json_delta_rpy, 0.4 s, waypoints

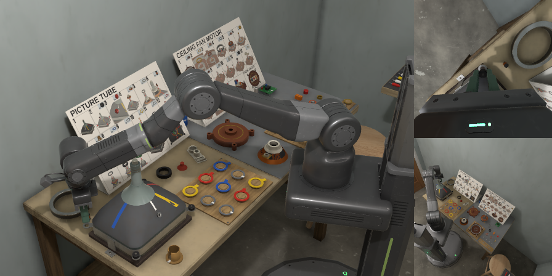R 734 271 80, 0 -1 -100, 48 -88 1, 18. Base. Camera 152 1361 1198, 16 -80 -58, -98 -20 0

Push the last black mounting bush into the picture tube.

{"arm": {"position": {"x": -1.1, "y": 0.4, "z": -15.2}, "grip": 0.00}, "base": {"forward": -0.2, "left": -0.6, "turn_left": 0.0}}
